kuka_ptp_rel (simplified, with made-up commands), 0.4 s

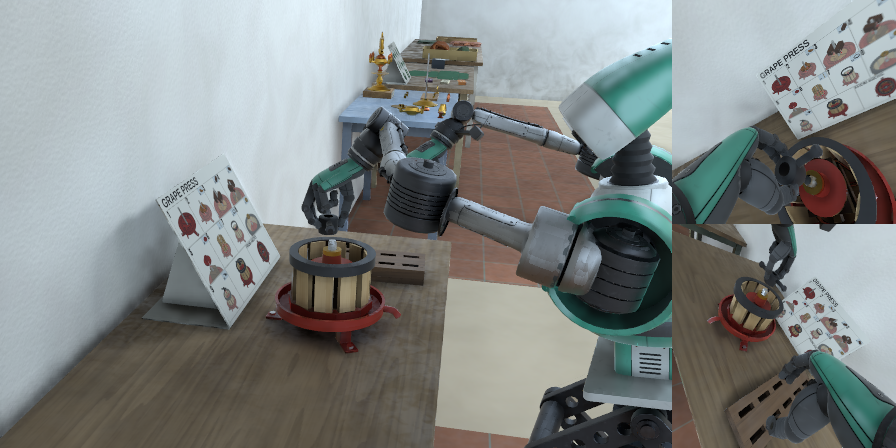R joints 96 77 -74 92 109 -71 -33, 527 -363 211, 0 0 -100, 69 72 0, 54, tips 15 12 125, 23 81 126, 7 82 126, -10 40 66, -21 39 59. L joints 110 3 -89 68 63 -97 90, 606 -36 232, 0 0 -100, -87 -49 0, 31, tips 15 -23 124, 24 -71 125, 6 -68 125, -10 -43 56, -22 -41 51. Torso joints 215. Base. Camera 16 1242 697, 39 -87 -32, -91 -42 4

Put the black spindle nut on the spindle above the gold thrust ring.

R: PTP_REL {A1 -0.03, A2 0.11, A3 0.00, A4 0.02, A5 0.08, A6 0.02, A7 -0.10}
R: GRIP(54.2)
L: PTP_REL {A1 -0.74, A2 -2.41, A3 -0.24, A4 -1.53, A5 -0.54, A6 -0.43, A7 1.46}
L: GRIP(15.8)
